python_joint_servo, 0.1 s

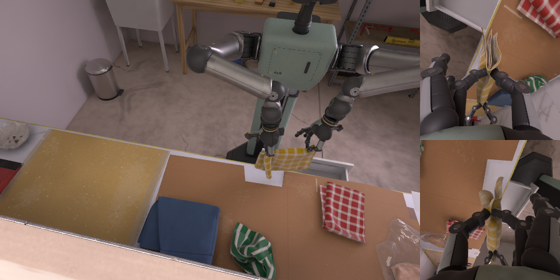R joints 113 25 -105 114 -70 15 -20, 467 -45 1063, 3 12 -99, -94 -34 -7, 0, tips 0 -8 143, 23 77 145, 0 9 142, -23 78 145. L joints 126 44 -117 139 -60 6 27, 408 129 1066, 16 -19 -97, 92 39 7, 0, tips 0 9 144, 23 -77 145, 0 -9 146, -23 -77 145. Torso joints 786. Base. Camera 1144 -155 1979, -60 -12 -79, -21 98 1
right.servo_j([1.967, 0.435, -1.826, 1.986, -1.225, 0.261, -0.347])
right.gripper.move(0.000)
right.move_thumb(0.000, -0.008, 0.143)
right.move_index(0.023, 0.077, 0.145)
right.move_middle(0.000, 0.009, 0.142)
right.move_ring(-0.023, 0.078, 0.145)
left.servo_j([2.192, 0.760, -2.033, 2.420, -1.043, 0.107, 0.466])
left.gripper.move(0.000)
left.move_thumb(0.000, 0.009, 0.144)
left.move_index(0.023, -0.077, 0.145)
left.move_middle(0.000, -0.009, 0.146)
left.move_ring(-0.023, -0.077, 0.145)
torso.move(0.786)
base.move(0.000, 0.000, 0.000)

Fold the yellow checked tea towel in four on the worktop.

right.servo_j([1.968, 0.435, -1.826, 1.985, -1.225, 0.261, -0.349])
right.move_thumb(0.000, 0.012, 0.132)
right.move_index(0.023, 0.078, 0.145)
right.move_middle(0.000, -0.015, 0.130)
right.move_ring(-0.023, 0.078, 0.144)
left.servo_j([2.192, 0.759, -2.033, 2.420, -1.043, 0.107, 0.467])
left.move_thumb(0.000, -0.002, 0.139)
left.move_middle(0.000, 0.006, 0.138)
left.move_ring(-0.023, -0.076, 0.146)
